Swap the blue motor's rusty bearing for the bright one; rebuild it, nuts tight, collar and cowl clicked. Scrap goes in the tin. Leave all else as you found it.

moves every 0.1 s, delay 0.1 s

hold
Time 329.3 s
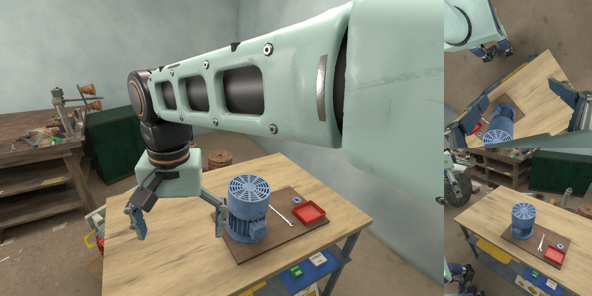C529 R478584321499600500400499496138e535504255 E498529

hold
hold
Re504500503
hold
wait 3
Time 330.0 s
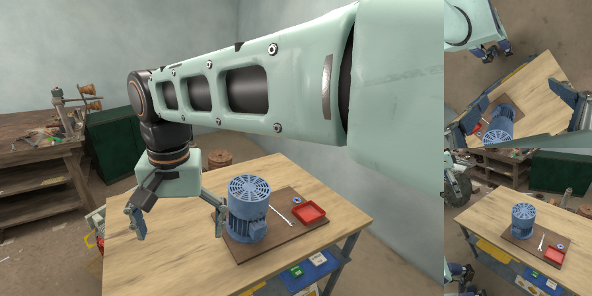C529 R478584321499600500400499496138e536504256 E498529

B500498501
B501495504
B502490508
B503486513
B503481516
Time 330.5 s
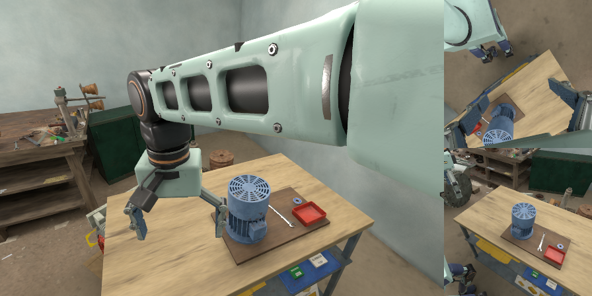C529 R478584321499600500400499496138e536504256 E498529

B504477520
B505473523
B506470525
B506467527
B507465529
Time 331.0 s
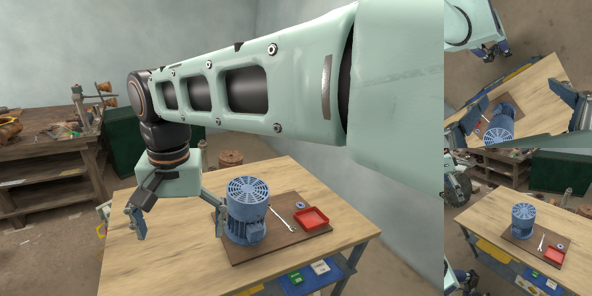C529 R478584321499600501400499496138e536504256 E498529

B507464531
B507463532
B507463532
B508463531
B508464530
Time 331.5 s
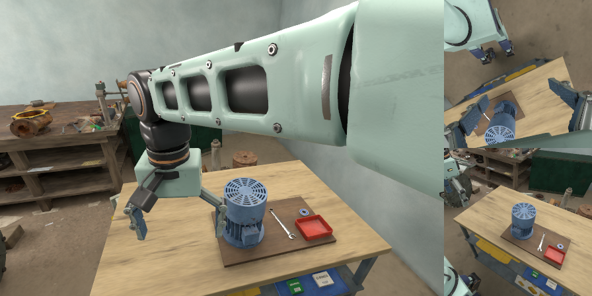C529 R478584321499600501400499496138e536504256 E498529

B507466529
B506467528
B506470526
B505474523
B504477520
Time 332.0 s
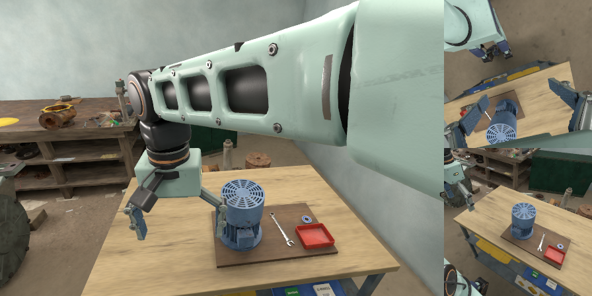C529 R478584321499600501400499496138e536504256 E498529

B503481516
B503485513
B502490509
B501494505
hold
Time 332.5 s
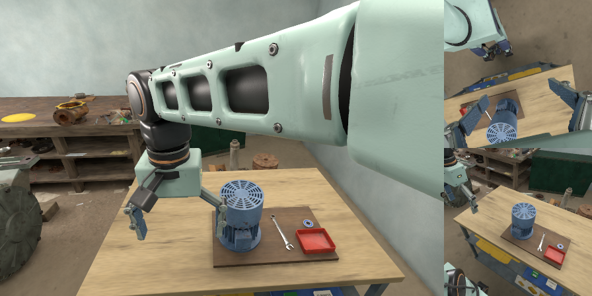C529 R478584321499600500400499496138e536504256 E498529

hold
hold
E498506
E491523
E484542
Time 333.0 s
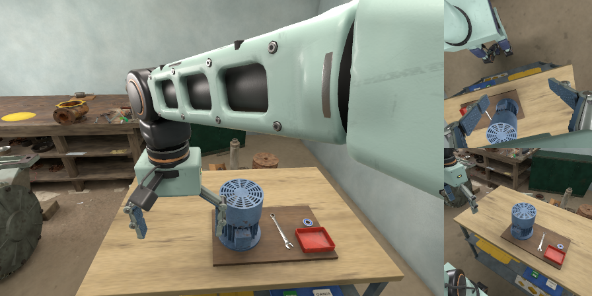C530 R477584321499600500400499495138e536504256 E497531

E482548
E487535
hold
hold
hold
